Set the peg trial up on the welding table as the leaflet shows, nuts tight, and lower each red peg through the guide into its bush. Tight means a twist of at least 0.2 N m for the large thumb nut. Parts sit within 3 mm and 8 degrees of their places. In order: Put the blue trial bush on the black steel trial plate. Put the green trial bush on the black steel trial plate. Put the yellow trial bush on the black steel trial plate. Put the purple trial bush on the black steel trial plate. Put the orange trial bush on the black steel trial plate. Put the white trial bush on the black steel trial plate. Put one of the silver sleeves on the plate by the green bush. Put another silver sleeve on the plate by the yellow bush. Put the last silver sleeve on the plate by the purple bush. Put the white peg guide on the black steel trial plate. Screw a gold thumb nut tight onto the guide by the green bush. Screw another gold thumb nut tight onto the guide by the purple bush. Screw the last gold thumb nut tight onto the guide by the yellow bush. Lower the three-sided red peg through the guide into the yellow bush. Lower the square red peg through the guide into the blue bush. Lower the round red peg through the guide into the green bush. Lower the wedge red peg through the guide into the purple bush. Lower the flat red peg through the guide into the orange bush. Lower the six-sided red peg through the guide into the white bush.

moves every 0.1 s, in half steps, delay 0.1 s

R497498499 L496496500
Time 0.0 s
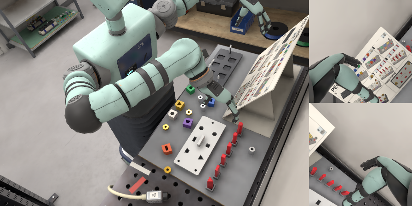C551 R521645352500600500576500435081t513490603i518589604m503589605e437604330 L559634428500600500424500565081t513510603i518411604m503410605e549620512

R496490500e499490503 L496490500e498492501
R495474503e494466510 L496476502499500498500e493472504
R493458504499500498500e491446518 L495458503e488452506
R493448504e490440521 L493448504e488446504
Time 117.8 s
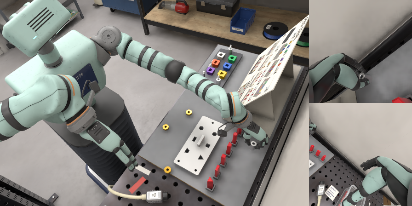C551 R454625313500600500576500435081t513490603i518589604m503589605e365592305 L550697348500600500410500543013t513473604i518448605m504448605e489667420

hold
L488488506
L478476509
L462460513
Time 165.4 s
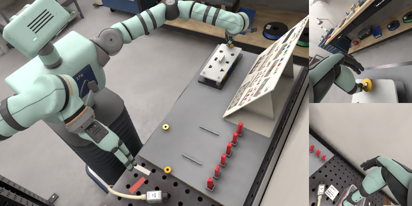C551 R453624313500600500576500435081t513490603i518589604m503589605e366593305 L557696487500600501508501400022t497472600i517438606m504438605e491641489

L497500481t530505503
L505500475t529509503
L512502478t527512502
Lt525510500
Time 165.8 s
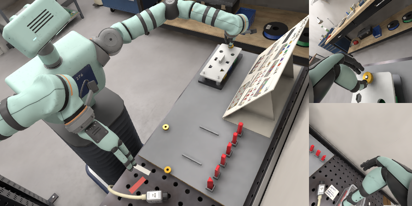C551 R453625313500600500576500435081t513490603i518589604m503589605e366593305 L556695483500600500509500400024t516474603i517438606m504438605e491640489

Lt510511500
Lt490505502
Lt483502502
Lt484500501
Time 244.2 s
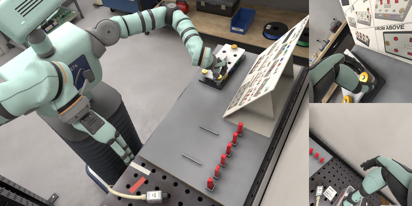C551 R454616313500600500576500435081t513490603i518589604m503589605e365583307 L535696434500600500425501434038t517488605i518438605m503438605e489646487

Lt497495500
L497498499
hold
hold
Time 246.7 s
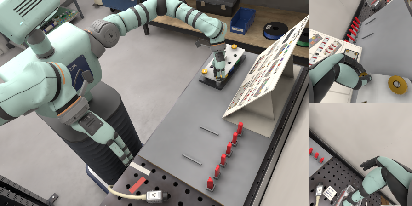C551 R454616313500600500576500435081t513490603i518589604m503589605e365583307 L534697434500600500495500600012t523471603i518447604m503446604e480644503

L504496500502574499500t493488496m500503499
L504496500502546499500t492488496i500509497m500504499
L504496498502520499500
Lt490491497i500512496m501506498
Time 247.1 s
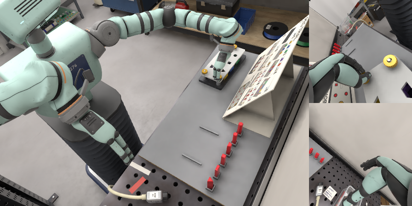C551 R454616313500600500576500435081t513490603i518589604m503589605e365583307 L534697434500600499547501588006t526465601i517446604m503446604e487651491

hold
Lt492493498i500511497m501505499
Lt491496499i500508498m500503499
L503498501t490506502i500500499m500497500
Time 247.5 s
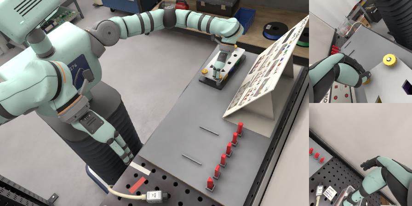C551 R454616313500600500576500435081t513490603i518589604m503589605e365583307 L534696434500600499549501587005t527465601i517447604m504447604e487651490

L503498501502500499500t489516504i500493501m500492501
Lt488519504i500491501m500491501
Lt486520503i500492501
Lt486517502i500496500
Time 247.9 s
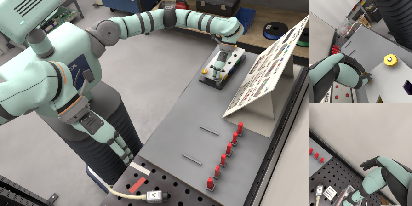C551 R454616313500600500576500435081t513490603i518589604m503589605e365583307 L535696433500600499548501587019t524473603i518441605m504441605e487650490

Lt491507500i500499500
Lt498499500
Lt501496500
hold
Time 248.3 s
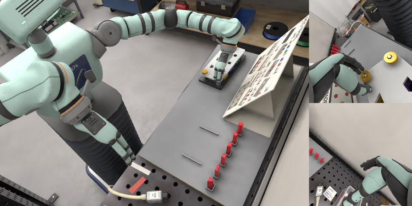C551 R455616313500600500576500435081t513490603i518589604m503589605e365583307 L536697433500600500549500587037t510487605i518438605m503438606e487650490

L496488500t502498500
L497478499t501499500
L495464491500498500500
L492452479500492500500
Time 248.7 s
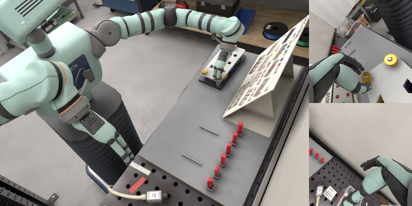C551 R454616313500600500576500435081t513490603i518589604m503589605e365583307 L535694434500600500549500587034t512484605i518438605m503438606e487649490

L488454459500484500500
L482464433500476500500
L477476415500470500500
L475482407500466500500
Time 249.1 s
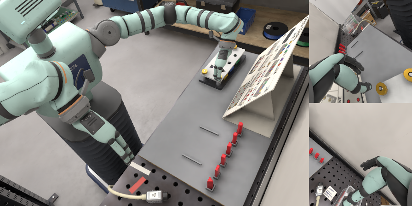C551 R454616313500600500576500435081t513490603i518589604m503589605e365583307 L533686424500600501538500592033t512484605i518438605m503438606e488646490

L475486403497464499500
L474486401497464499500
L473486402497464499500
L473484402499464498500
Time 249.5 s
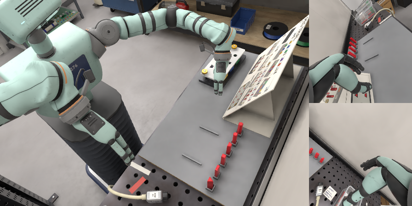C551 R454616313500600500576500435081t513490603i518589604m503589605e365583307 L528683403500600501512499599033t512484605i518438605m503438606e491647484

L474486405499464498500
L477486411497466499500
L482488429497474499500
L485492454499484498500
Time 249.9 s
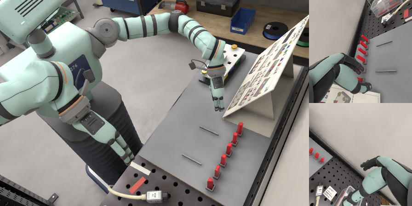C551 R454616313500600500576500435081t513490603i518589604m503589605e365583307 L523681382500600501485499599033t512484605i518438605m503438606e495647472

L491494478499492498500
L496494493
hold
hold
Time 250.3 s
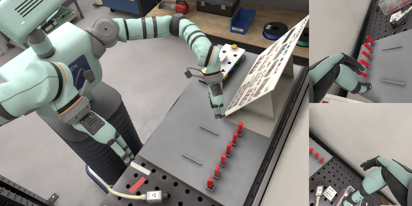C551 R454616313500600500576500435081t513490603i518589604m503589605e365583307 L522680376500600500478500597033t512484605i518438605m503438606e496647468

hold
hold
L498498501
L500498504 B500497500
L504496512 B500494500
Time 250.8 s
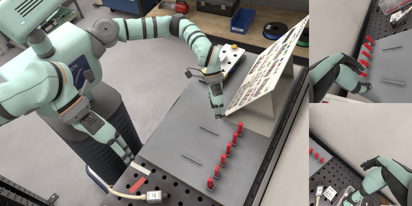C551 R454616313500600500576500435081t513490603i518589604m503589605e365583307 L522680376500600500478500597033t512484605i518438605m503438606e496647468

L506496512 B500492500
L509496513 B500489500
L513496516 B500487500
L514494518 B500487500
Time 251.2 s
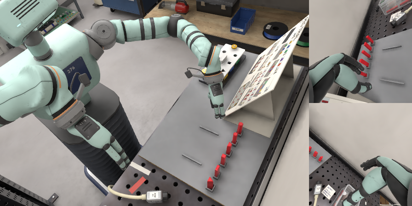C551 R452616310500600500576500435081t513490603i518589604m503589605e362583305 L522680376500600500478500597033t512484605i518438605m503438606e493647467

L512496519 B500488500
L511498517 B500489500
L509498513 B500492500
L505496509 B500495500
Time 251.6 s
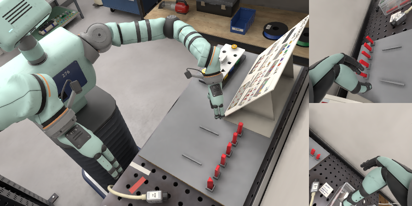C551 R448616305500600500576500435081t513490603i518589604m503589605e359583301 L522680375500600500478500597033t512484605i518438605m503438606e489646465

hold
hold
L496498488500496500500
L490498471500490500500
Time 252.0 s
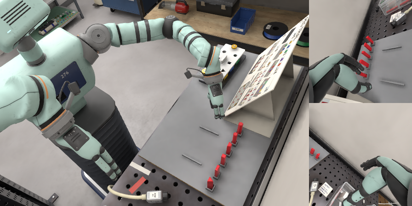C551 R448616305500600500576500435081t513490603i518589604m503589605e358583300 L522680375500600500477500597033t512484605i518438605m503438606e488646465

L484500447500480500500
L480502425500472500500
L475502412499468498500
L474502405499466498500t500497500i500503500m500504500
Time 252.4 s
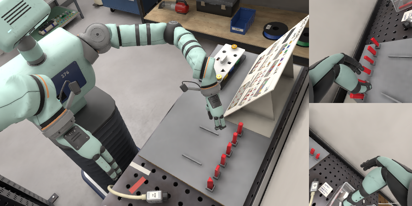C551 R448616305500600500576500435081t513490603i518589604m503589605e358583300 L519681362500600500461500592033t512484605i518438605m503438606e490647456

L474502405499464498500t500496499m500502499
L474504405499464498500t501488498i500508499m500505499
L473504404499464498500t500498500i500502500m500501500
L473502404499464498500t501492499i500505499m500504500
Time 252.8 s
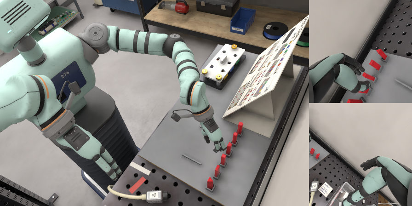C551 R448616305500600500576500435081t513490603i518589604m503589605e358583300 L514683341500600500438499578022t513477604i518443605m503442605e490648435

L476502409499466498500t500504501i500498500m500499500
L479502419499470498500m500499500
L482500442499478498500
L487498466499486498500
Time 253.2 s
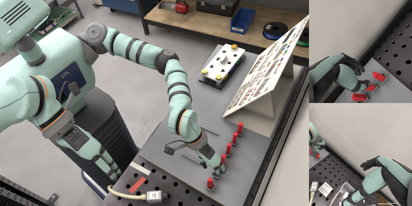C551 R447616305500600500576500435081t513490603i518589604m503589605e358583300 L509684321499600501421499561024t513479604i518442605m503442605e483646412

L495498487499492498500
hold
hold
hold
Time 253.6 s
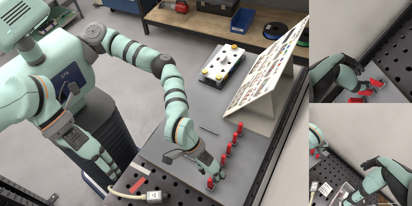C551 R447616305500600500576500435081t513490603i518589604m503589605e358583300 L508684318500600500418500557026t513480604i518442605m503441605e479646406

L496498502
hold
L498500501
L501506502
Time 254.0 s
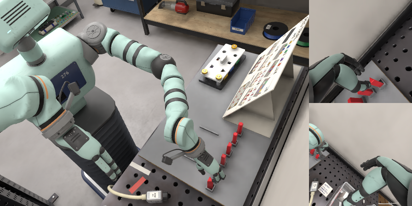C551 R447616305500600500576500435081t513490603i518589604m503589605e358583300 L508684318500600500418500557026t513480605i518442605m503441605e479646406

L502516504
L500526504
L499532503
L499532503
